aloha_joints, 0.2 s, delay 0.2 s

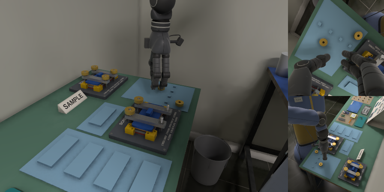R joints 118 20 -117 119 -63 15 25, 628 -10 868, -1 1 -100, -95 32 1, 33, tips 0 -29 177, 15 27 178, -15 27 178. Torso joints 563. Camera 114 341 1157, 75 -44 -50, -49 -87 4
[2.054, 0.354, -2.046, 2.077, -1.092, 0.259, 0.428, 0.22, 0.000, -0.029, 0.177, 0.015, 0.027, 0.178, -0.015, 0.027, 0.178, 0.563]

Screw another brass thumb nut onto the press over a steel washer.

[2.078, 0.384, -2.142, 2.050, -1.036, 0.254, -0.309, 0.21, 0.000, -0.029, 0.177, 0.015, 0.027, 0.178, -0.015, 0.027, 0.178, 0.563]
